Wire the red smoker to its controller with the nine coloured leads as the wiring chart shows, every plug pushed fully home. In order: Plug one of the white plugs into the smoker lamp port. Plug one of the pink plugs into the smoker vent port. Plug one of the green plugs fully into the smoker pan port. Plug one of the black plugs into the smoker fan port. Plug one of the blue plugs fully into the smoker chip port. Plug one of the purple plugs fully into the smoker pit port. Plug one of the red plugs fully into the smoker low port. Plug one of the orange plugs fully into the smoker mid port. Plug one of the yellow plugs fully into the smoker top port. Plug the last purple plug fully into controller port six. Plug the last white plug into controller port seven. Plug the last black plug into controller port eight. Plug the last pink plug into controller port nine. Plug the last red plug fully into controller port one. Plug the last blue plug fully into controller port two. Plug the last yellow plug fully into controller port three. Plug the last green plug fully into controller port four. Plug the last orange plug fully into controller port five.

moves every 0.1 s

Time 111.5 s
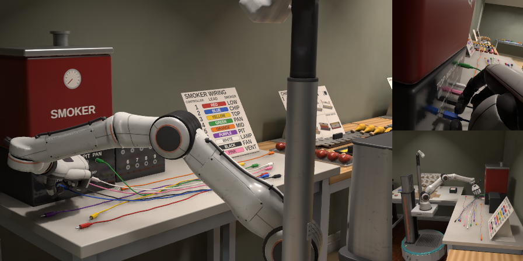C510 R402617648485584552570472565003t525548655i527583657m509564589r486561580l469560572e488557556

Rt500501500m500498510r500499505l500498504
R502499499i499501500m500498511r500498505l501497508
Ri499500500m499500509r500496506l500499505
Rt499501500m499500506r500497506l501500504
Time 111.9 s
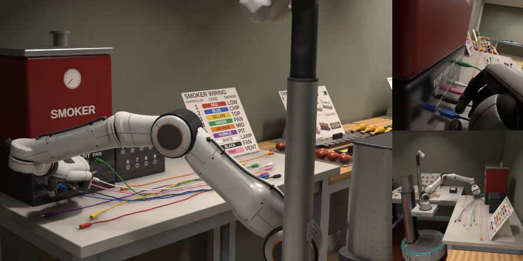C510 R403618647486584552570472565002t525549655i526584657m509561601r486558586l469556580e488556556

Rt499503500i499497500m500500504r500499508l501499505
Rt499505500i500495500
Ri501494500
Rt500504500i501494499
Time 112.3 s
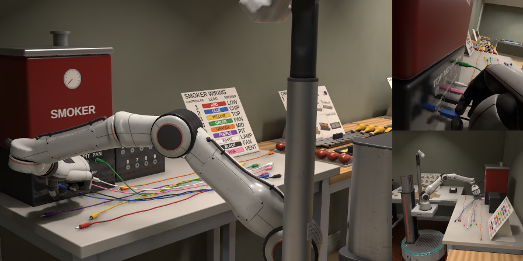C510 R403618647486584552570472565000t524553655i526580657m509561605r486557594l470555584e488556556

Rt500503500i500498499
Rt501502499i501496498r500500499
Rt502510495i502488494m500501497r500501496l500501497
Rt503517490i504481489m500499495r500500496l501500496
